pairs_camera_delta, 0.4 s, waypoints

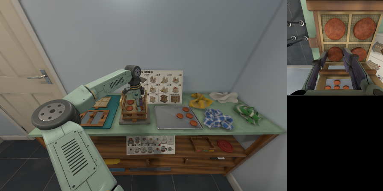R -30 73 654, 12 83 54, -1 -55 84, 47. Base. Camera 541, 0 -84 -55

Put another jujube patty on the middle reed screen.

position x=+0 y=+0 z=+0 rotation rx=+0.0 ry=+0.0 rz=+0.2 grip=+10 | base forward=+0 left=+0 turn_left=+0.0
